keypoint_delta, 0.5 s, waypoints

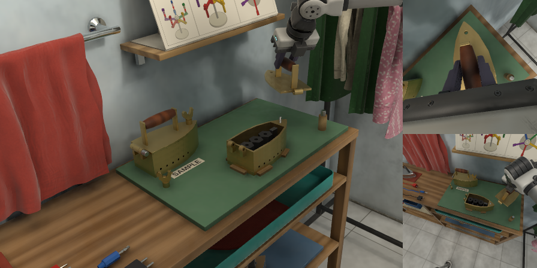R 207 387 1113, -18 84 51, 97 6 25, 29. Base. Camera 603, -3 47 88, 100 7 0

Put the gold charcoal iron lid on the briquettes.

R437446420558497523502496497 B500500500
